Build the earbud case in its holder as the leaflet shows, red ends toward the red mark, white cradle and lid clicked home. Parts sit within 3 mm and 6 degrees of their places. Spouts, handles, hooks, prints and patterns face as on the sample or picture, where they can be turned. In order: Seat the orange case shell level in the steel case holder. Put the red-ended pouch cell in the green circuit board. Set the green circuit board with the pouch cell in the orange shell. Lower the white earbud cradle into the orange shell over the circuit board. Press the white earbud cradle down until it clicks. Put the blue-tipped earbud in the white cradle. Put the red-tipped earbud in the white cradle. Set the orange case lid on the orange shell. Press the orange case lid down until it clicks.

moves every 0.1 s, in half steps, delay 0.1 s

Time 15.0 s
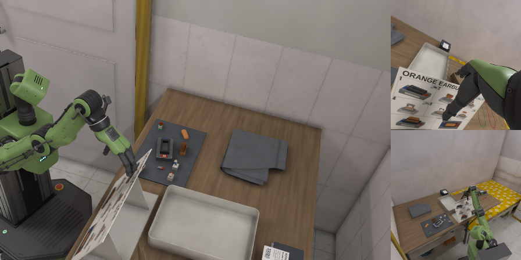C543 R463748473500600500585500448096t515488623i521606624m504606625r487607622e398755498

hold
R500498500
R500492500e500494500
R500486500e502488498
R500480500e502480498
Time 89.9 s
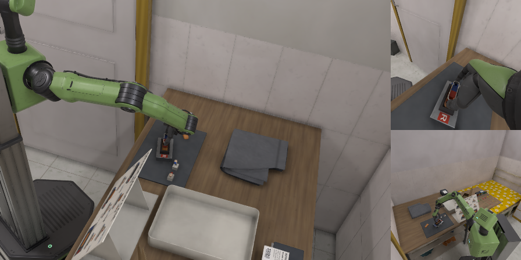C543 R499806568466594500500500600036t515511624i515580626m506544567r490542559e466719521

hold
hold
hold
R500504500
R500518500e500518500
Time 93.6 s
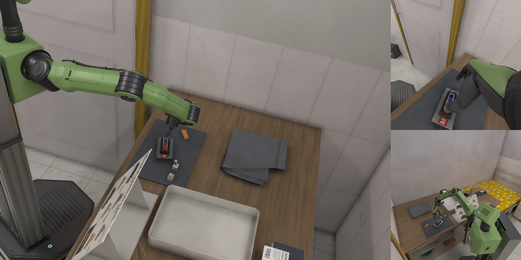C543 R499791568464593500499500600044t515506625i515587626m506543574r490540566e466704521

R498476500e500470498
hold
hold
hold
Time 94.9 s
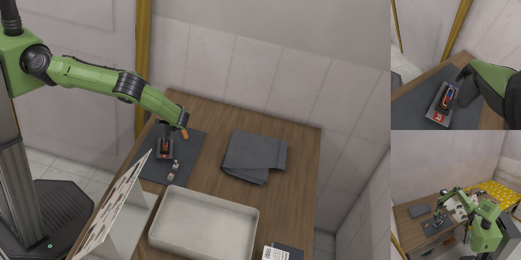C543 R498805568489599502498498600034t515512624i515580626m506543574r490540566e465706515

R498528502496502483500t500503500i500495500
R498514500t500504500i500494500
R500504500t500504500i500494500
Rt500504500i500494500
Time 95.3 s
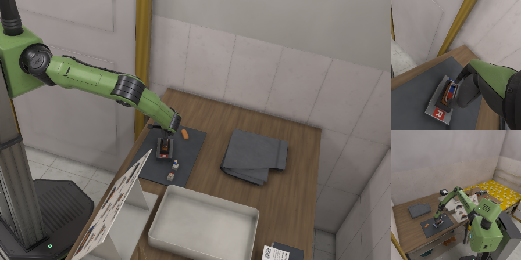C543 R498810568499600500500500600027t515516624i515573626m506543574r490540566e465707514

Rt500504500i500494500
Rt500505500i500494500
Rt500505500i500494500
Rt500505500i500494500
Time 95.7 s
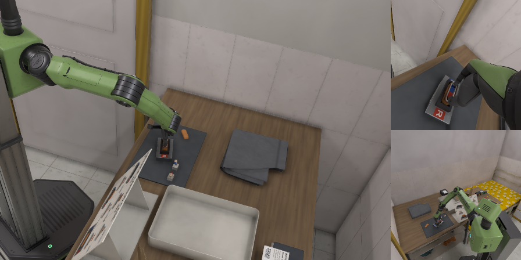C543 R498810568499600500500500600018t515521625i515566626m506543574r490540566e465707514

Rt500505500i501493500
Rt500505500i501493500
Rt500505500i501493500
Rt500505500i501493500
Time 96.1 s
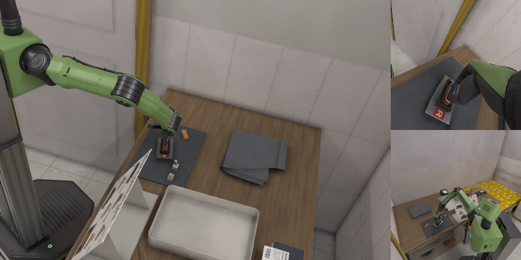C543 R498810568499600500500500600008t515527625i516558626m506543574r490540566e465707514

Rt500505500i501494499
Rt500506500
R500502502t500506500
R500510502t500506500e500510500
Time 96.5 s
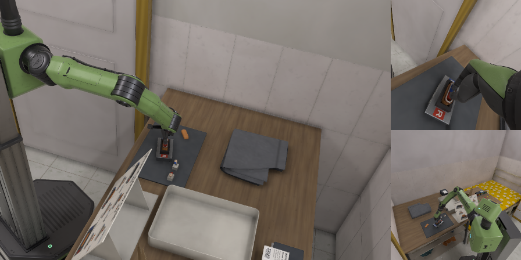C543 R498810568499600500500500600000t515534625i517551625m506543574r490540566e465707514

R500522500t500506499e500522498
R500532500t500506499e500532498
R502530500t500502499e500532500
R500524498t500506498i500496499m500500498r500500499e500522498
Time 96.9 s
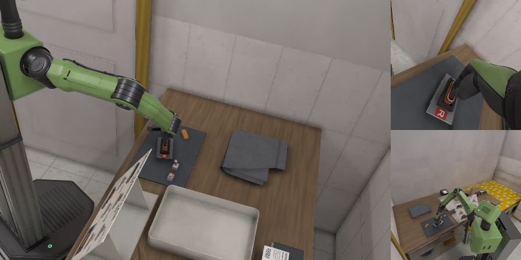C543 R498813568499600500499500600000t516538624i517550625m506543574r490540566e465712515

R499524496m500500497r500500497
Rm500500497
Ri500498499m500500497r500500497
Rm500500497r500500497
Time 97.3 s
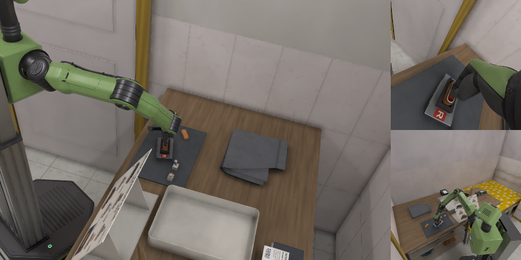C543 R499813569499600499499501600000t516537624i517548625m506544571r490541563e465712516

hold
R498518491m500500497r500501498
R498508491e494496482
R497490493e494482482
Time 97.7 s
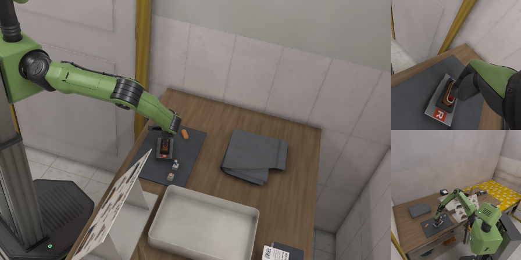C543 R499813569499600499499501600000t516537624i517549624m506544567r490541560e465711516

R497468493e495468487
R497446497502500498500r500500499e496458491
R494438499e499454496
R494448499e498454498
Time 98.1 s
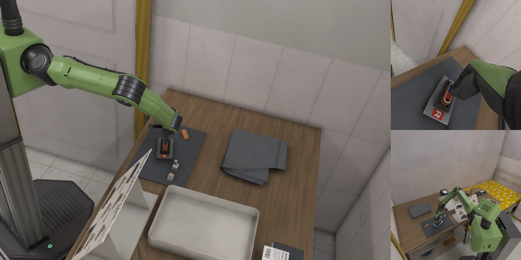C543 R499806568499600501499499600000t515539624i517550625m506544567r490542559e465703514

R498454498e500456500
R498454498e500456500
R498450498e500454500
R496450499t500504499i500498499e500456500
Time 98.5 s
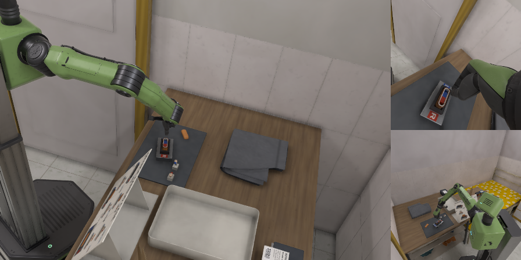C543 R499796568499600501499499600000t515539624i517550625m506544567r490542559e465693514

R496450499r500500501e500456500
R497458497m500500501e500456500
R498470498e500462500
R496486499r500500501e500480500
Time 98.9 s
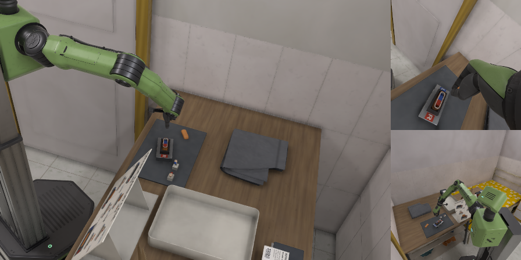C543 R499786568499600500499500600000t515539624i517551625m506544567r490542559e465683514

R498496500
hold
hold
hold
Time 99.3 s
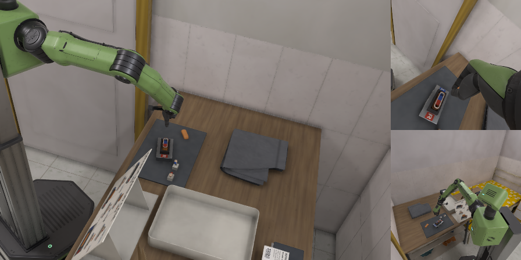C543 R498786568499600500499500600000t515539624i517551625m506544567r490542560e465683514

R503504497502510498500
R506512491504522499500t500501500i500500499m500500502r500500501
R507518485507530497500t500495500i499507500m500500504r500499503
R510522484507536495500t500491500i498512500m500500506r500499505
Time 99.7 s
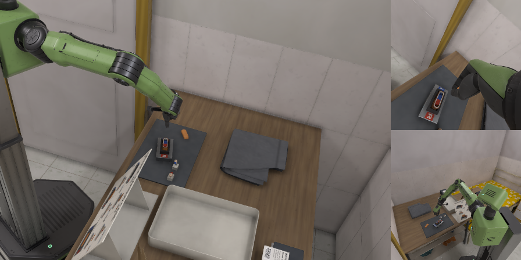C543 R499787566500600502510498599000t515539624i517552625m506543569r490541561e463686509

R510524484506538493500t500490500i498512501m500500502r500499505
R509524486502538490500m500500502
R509524486503538488500
R507522485503538486500i500501500m500500502
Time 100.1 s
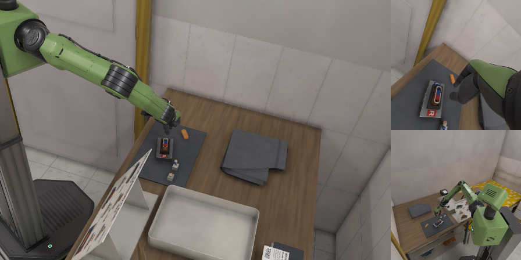C543 R502792563507600505537493593010t515529624i515564625m506544573r490540566e458693501

R506520483503538488500
R504516482503536488500
R504514482504536489500
R504514482504538489500
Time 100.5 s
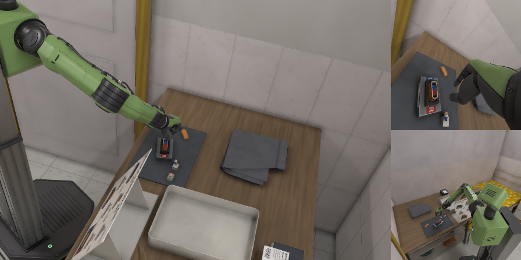C543 R503796559517598504560487579010t515529624i515564625m507544575r490540566e451703493

R504514480504538491500
R504514482502538490500
R505514485502538492500
R507516485501538494500
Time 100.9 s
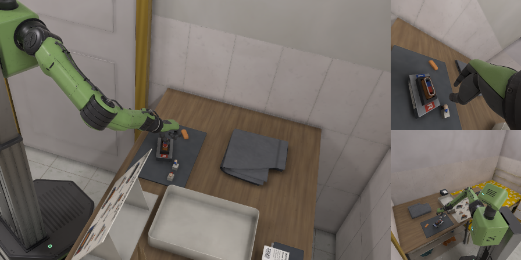C543 R505799555525597500579480558010t515529624i515564625m507544575r490540566e442717488

R507516485501538496500
R507516487500538498500
R509518488498538500500
R513518488498540502500
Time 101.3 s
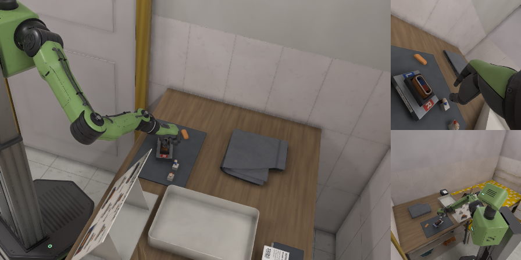C543 R506803551526596494591477534010t515529624i515564625m507544575r490540566e434733489

R512518490497540503500
R514516491497538505500
R515514489494538507500
R513514486494536509500
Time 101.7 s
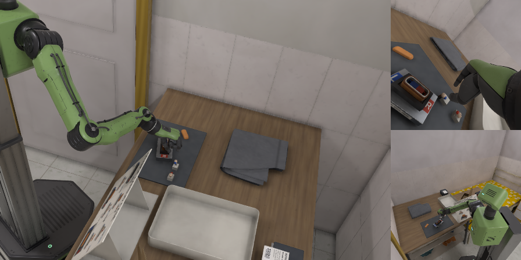C543 R508807549520597485598481506010t515529624i515564625m507544575r490540566e430747498

R513516488494532509500
R510516490496526509500
R508520491498522510500
R505522495498516508500
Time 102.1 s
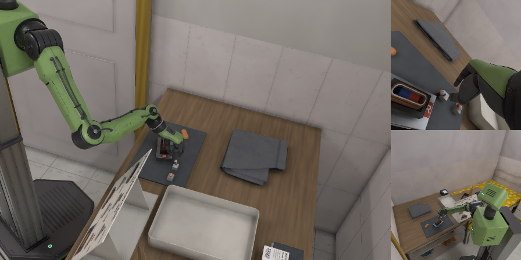C543 R510811546509597478598488485010t515529624i515564625m507544575r490540566e431754508

R502514498499508504500
hold
hold
hold
